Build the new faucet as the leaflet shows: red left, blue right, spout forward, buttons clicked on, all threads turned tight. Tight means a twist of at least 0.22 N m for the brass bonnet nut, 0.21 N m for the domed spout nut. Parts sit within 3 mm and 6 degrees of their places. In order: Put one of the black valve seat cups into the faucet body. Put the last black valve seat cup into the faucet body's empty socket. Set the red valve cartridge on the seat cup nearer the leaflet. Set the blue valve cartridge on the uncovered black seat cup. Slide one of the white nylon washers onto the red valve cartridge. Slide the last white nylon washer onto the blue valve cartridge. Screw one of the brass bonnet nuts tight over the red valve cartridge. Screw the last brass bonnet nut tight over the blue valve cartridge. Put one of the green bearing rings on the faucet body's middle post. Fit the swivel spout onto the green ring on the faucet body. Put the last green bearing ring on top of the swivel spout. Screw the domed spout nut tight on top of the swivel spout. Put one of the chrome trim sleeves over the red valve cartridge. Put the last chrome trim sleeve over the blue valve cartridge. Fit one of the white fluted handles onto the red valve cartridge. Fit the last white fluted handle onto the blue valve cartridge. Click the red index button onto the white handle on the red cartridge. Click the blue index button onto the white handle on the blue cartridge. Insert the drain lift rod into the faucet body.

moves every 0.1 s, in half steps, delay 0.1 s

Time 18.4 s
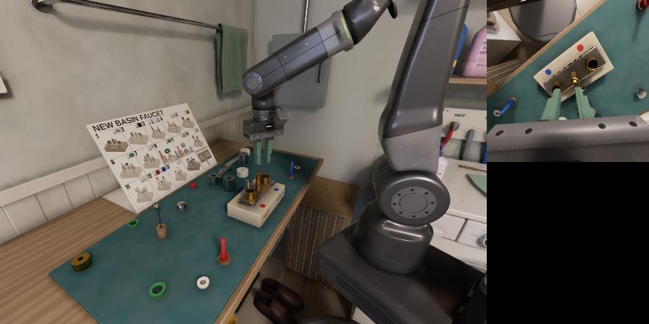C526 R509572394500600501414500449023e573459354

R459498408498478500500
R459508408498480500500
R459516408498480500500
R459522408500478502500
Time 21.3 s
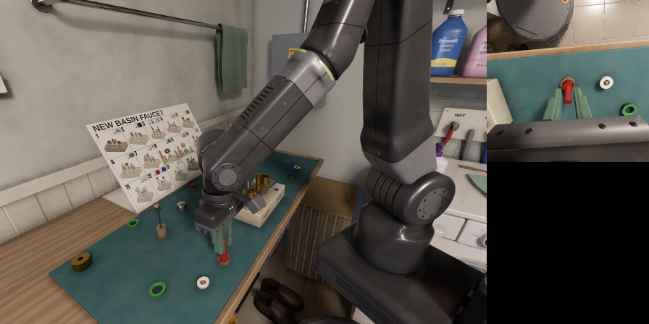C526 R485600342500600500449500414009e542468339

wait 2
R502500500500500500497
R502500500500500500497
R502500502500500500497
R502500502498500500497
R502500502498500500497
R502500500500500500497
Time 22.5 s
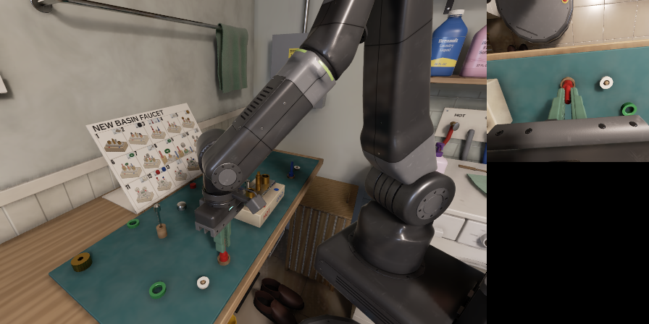C526 R486600342500600500449500414009e542468339

R502464504500500500497
R507444515500500500497
R515432532500500500497
R523434554498500500497
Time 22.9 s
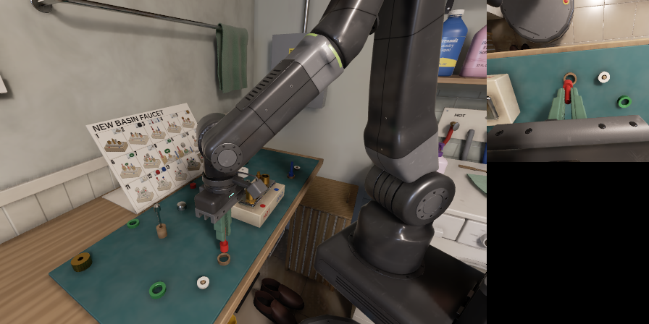C526 R487589345500600500449500414009e551464342

R529444573500500500497
R532454581
R536464586
R538472590
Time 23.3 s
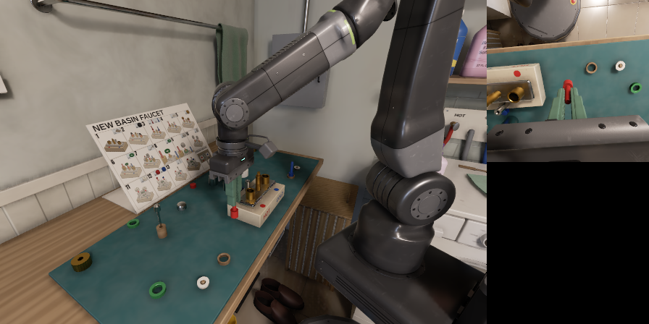C526 R494579362500600499449499414009e563460349

R538478590
R536484586500500498497
R533494577500500498497
R523506556
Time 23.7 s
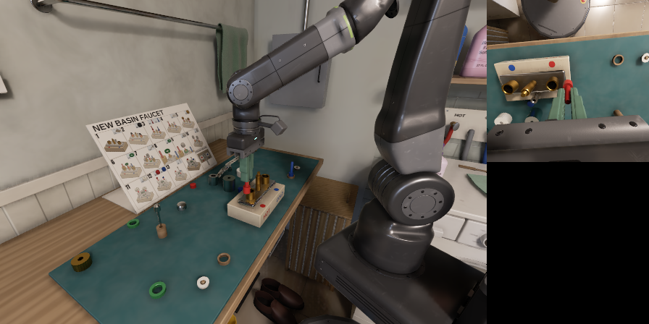C526 R501575380500600499449499414009e568460353

R515516536502500500500
R506512517
hold
hold
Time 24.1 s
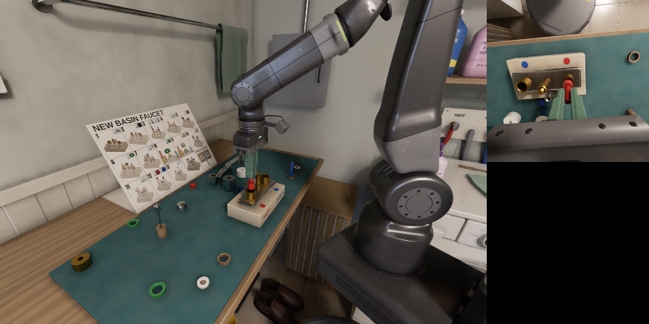C526 R503577385500600500449500414009e567460354

hold
hold
hold
R500502500
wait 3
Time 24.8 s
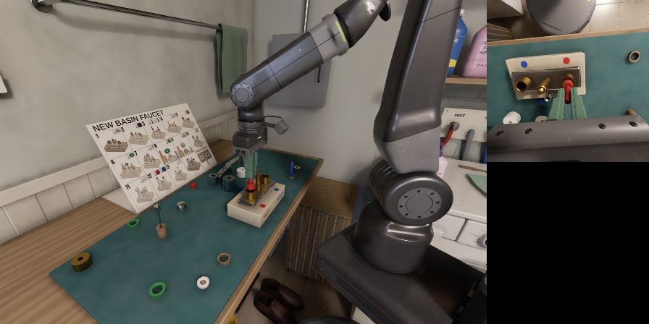C526 R503578385500600500449500414009e566460354

R502504500
R500510502
R500514502
R502514500
R502514500
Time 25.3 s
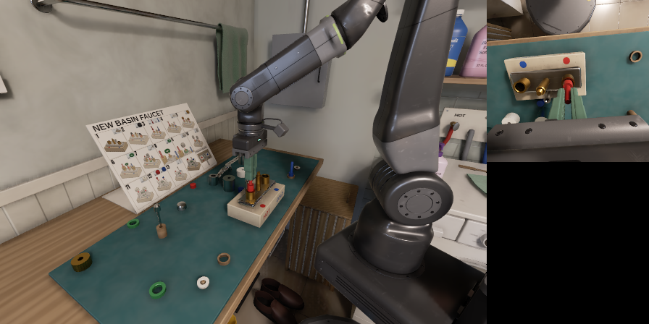C526 R502580385501600500449500414009e564460355

R502514500
hold
R502502500
hold
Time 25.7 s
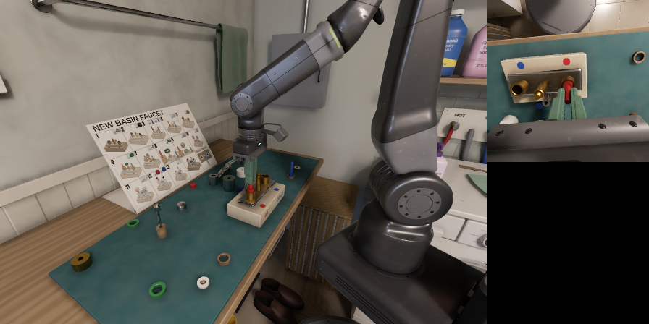C526 R502582385500600500449500414009e563461355

hold
R502500500500500500510
R500500500500500500508
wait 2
R502500500
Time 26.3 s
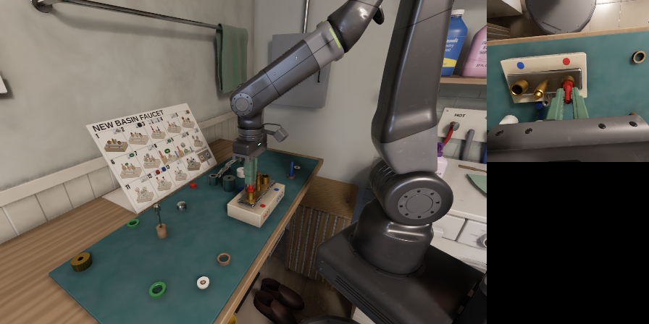C526 R502583385500600500449500414019e563461355

hold
hold
hold
R502478500
R504456502
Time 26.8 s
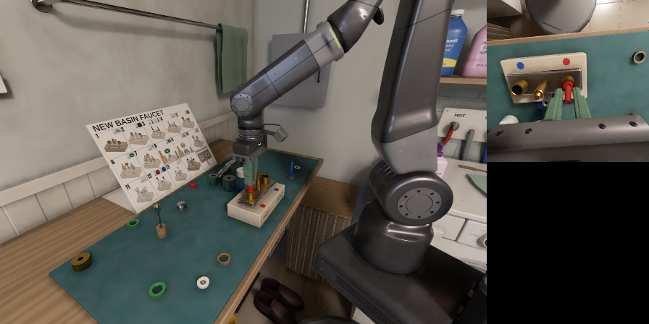C526 R502582385501600500449500414017e564460355

R511446511
R522452526500500500506
R539470552
R555490574
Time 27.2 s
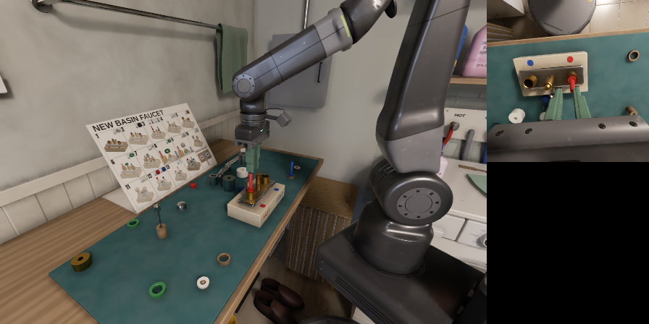C526 R506572389500600500449500414017e572459354

R562502584
R562508584
R562512584
R562516584502500500500
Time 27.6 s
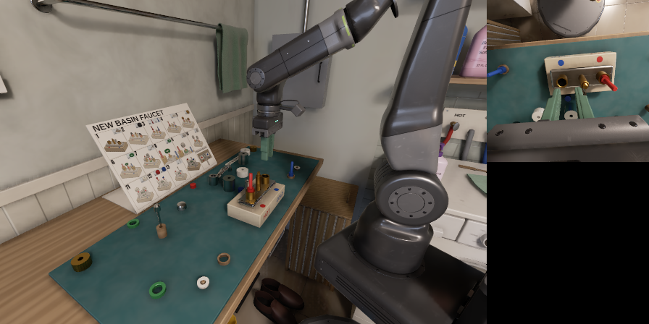C526 R519572407500600499449499414023e573459357

R562518582
R562520582
R560524582
R559528582
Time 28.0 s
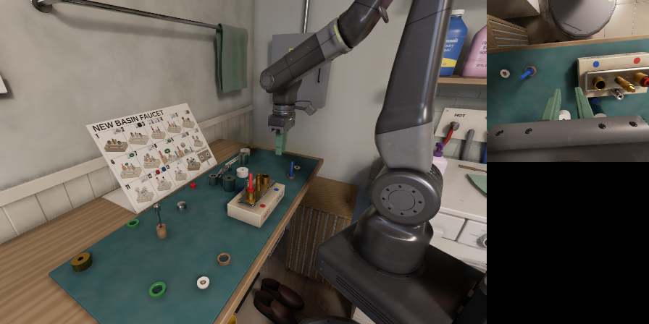C526 R532576425499600499449499414023e570460365

R557532576
R550536567
R536538548
R522536526
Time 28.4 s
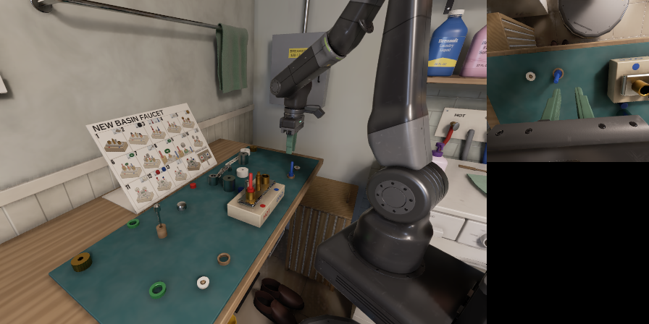C526 R543583441499600499449499414023e567463377

R509520511
R504506502
hold
hold
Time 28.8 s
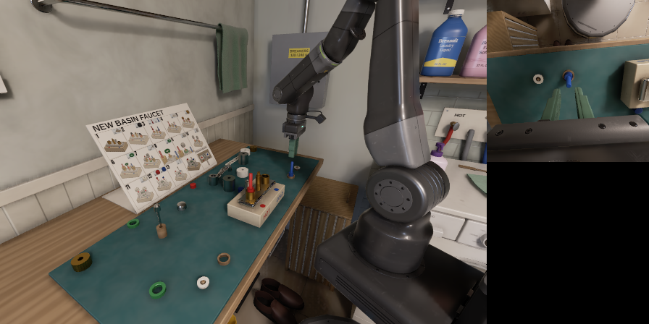C526 R545587443500600500449500414023e566464380

hold
hold
R500498498
R498498496
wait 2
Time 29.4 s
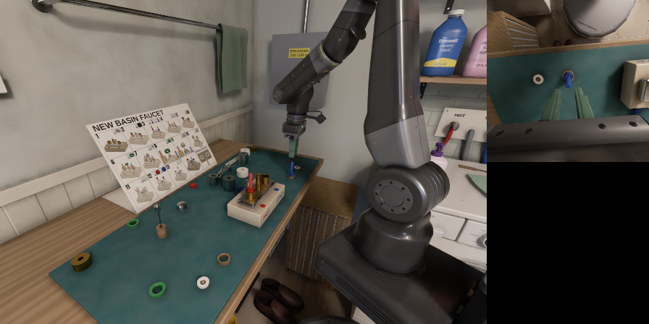C526 R545587443500600500449500414023e566464380

hold
R502518498
R502536496
R500546498
R500546498
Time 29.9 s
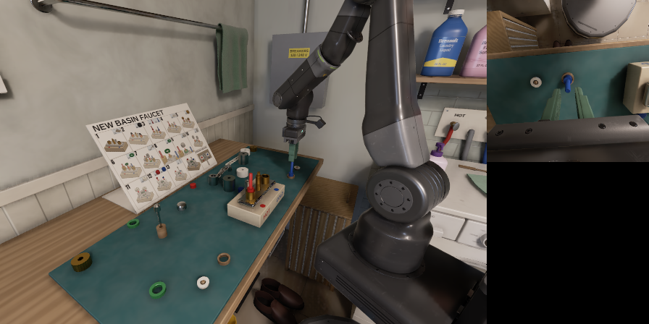C526 R545594443500600500449500414023e563466384

R500540498
R502528498
R500514498
hold
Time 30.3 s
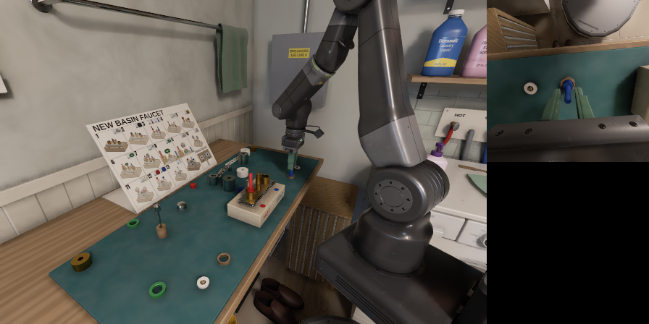C526 R545601443500600500449500414023e561468388

hold
R502498500500500500484
hold
hold
R500498498
